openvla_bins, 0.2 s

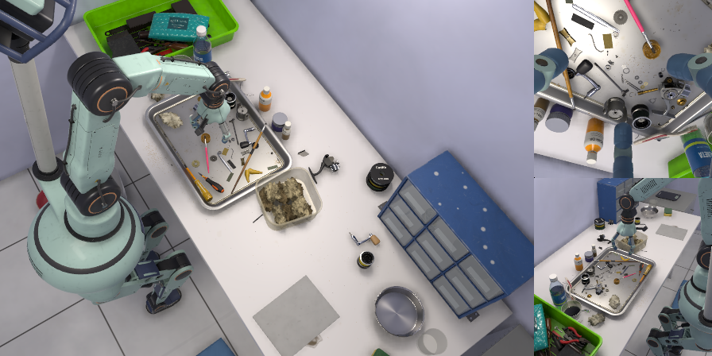R -162 -160 1546, -8 38 92, -59 -77 27, 83, tips 0 -55 147, 40 23 147, -40 23 147. Camera 1513, 7 -45 -89

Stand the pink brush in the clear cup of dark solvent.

116 148 134 131 126 128 116 128 133 128 124 125 128 132 125 128
